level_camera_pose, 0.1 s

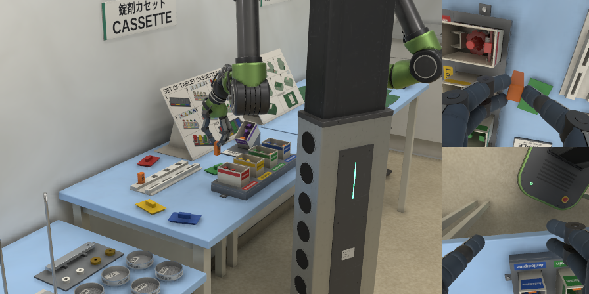R 399 706 2049, -1 100 -1, -55 -1 -84, 68, tips 0 -43 145, 12 42 147, -12 42 147. L -12 707 1969, 6 100 -4, -87 7 49, 12, tips 0 15 146, 12 -13 147, -12 -15 147. Base. Camera 860, 0 35 94, 100 0 0
R600677762499600499445499416068t500500500i500500500m500500500 L497677742506600496413507549012t500500500i500500500m500500500 B500500500

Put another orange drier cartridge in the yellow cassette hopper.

L515676741507600496413508549000t500493497i500506498m500505498
